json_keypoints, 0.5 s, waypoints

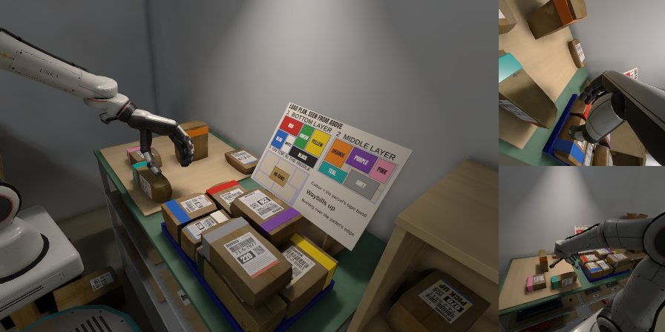R 505 -70 156, -7 -56 -83, 99 -13 0, 72, tips 21 19 177, 30 113 178, 6 113 178, -18 114 173, -39 117 155. Base. Camera 67 -735 625, 68 53 -51, 65 -76 8
{"arm": {"points": [513.4, -3.0, 255.6, 458.8, -64.0, 156.4, 550.4, -75.9, 156.4], "thumb": [21.2, 19.4, 176.8], "index": [29.6, 113.2, 178.1], "middle": [5.9, 112.9, 177.9], "ring": [-17.7, 113.9, 172.7], "little": [-39.1, 116.6, 155.2]}, "base": [0.0, 0.0, 0.000]}

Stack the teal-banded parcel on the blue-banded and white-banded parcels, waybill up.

{"arm": {"points": [495.9, 113.7, 223.3, 440.1, 42.1, 132.1, 532.3, 31.1, 131.6], "thumb": [21.2, 19.3, 176.8], "index": [29.6, 112.5, 178.1], "middle": [5.9, 113.9, 177.9], "ring": [-17.7, 113.6, 172.6], "little": [-39.0, 116.3, 155.2]}, "base": [-0.2, -0.2, 0.000]}
